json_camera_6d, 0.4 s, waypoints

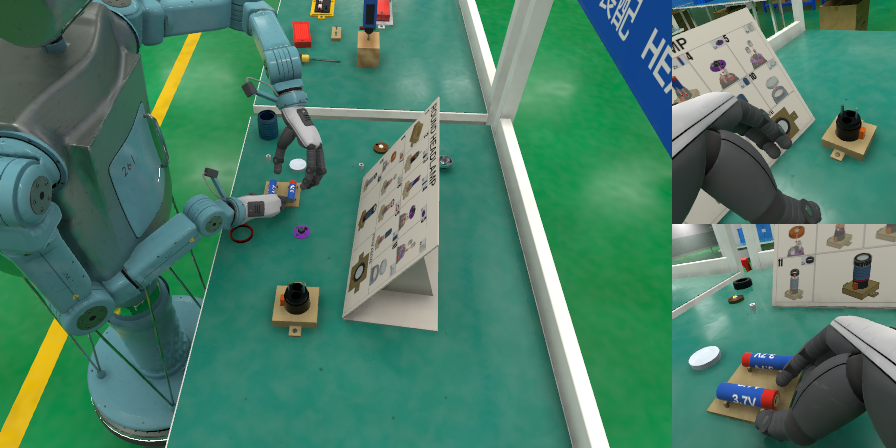R -159 -61 1239, 3 -17 98, 100 4 -2, 17, tips 15 24 124, 15 69 125, 6 43 75. L -90 -100 1057, -30 87 39, -80 -45 39, 58, tips 15 -10 125, 21 -83 126, 4 -84 126. Base. Camera 904, 1 -67 -75
{"right": {"position": [-0.159, -0.061, 1.239], "rotation": [0.040, -0.984, -0.172, 0.999, 0.044, -0.021], "gripper": 0.017, "thumb": [0.015, 0.024, 0.124], "index": [0.015, 0.069, 0.125], "middle": [0.006, 0.043, 0.075]}, "left": {"position": [-0.090, -0.100, 1.057], "rotation": [-0.517, 0.198, -0.833, -0.802, -0.452, 0.390], "gripper": 0.058, "thumb": [0.015, -0.010, 0.125], "index": [0.021, -0.083, 0.126], "middle": [0.004, -0.084, 0.126]}, "base": [0.000, 0.000, 0.000]}

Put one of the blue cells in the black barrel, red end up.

{"right": {"position": [-0.160, -0.061, 1.243], "rotation": [0.032, -0.986, -0.163, 0.999, 0.034, -0.014], "gripper": 0.011, "thumb": [0.015, 0.029, 0.124], "index": [0.015, 0.065, 0.125], "middle": [0.006, 0.044, 0.074]}, "left": {"position": [-0.090, -0.099, 1.057], "rotation": [-0.517, 0.198, -0.833, -0.802, -0.452, 0.390], "gripper": 0.058, "thumb": [0.015, -0.011, 0.125], "index": [0.021, -0.083, 0.126], "middle": [0.004, -0.084, 0.126]}, "base": [0.000, -0.001, 0.000]}
